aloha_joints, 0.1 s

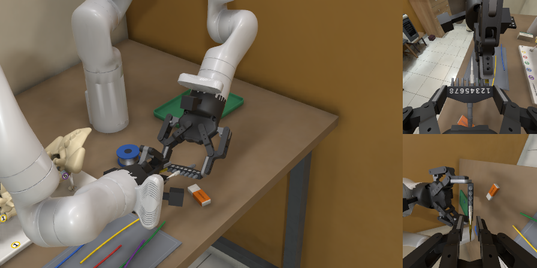R joints 19 50 -5 112 -93 60 70, 398 112 936, -16 90 -40, 7 -40 -92, 24. L joints -17 38 -2 130 -77 54 166, 417 167 928, 14 -79 -59, -99 -17 -1, 79. Camera 965 -546 1640, -47 66 -58, 83 56 -3
[-0.288, 0.665, -0.040, 2.272, -1.337, 0.948, 2.893, 0.92, 0.339, 0.871, -0.084, 1.952, -1.621, 1.049, 1.227, 0.28]

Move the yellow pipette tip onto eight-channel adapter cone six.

[-0.288, 0.664, -0.040, 2.272, -1.337, 0.948, 2.892, 0.81, 0.337, 0.873, -0.085, 1.953, -1.623, 1.051, 1.231, 0.00]
